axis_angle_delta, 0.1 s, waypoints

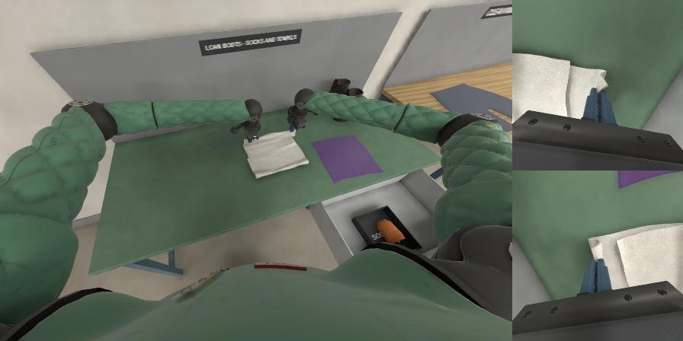R 819 -304 296, 24 4 -97, -95 -19 -24, 2. L 773 -69 297, 24 4 -97, 95 19 24, 4. Base. Head -8 54. Camera 138 -14 915, 57 -8 -81, -14 -99 0

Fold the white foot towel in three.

right position: -9.7 -2.1 -2.3; rotation: 0.22 -0.98 0.03 13.0; gripper: 0.0
left position: -9.6 -2.1 -2.2; rotation: 0.20 -0.98 0.00 13.1; gripper: 0.0
base: 0.0 0.0 0.0
head: -0.9 0.1
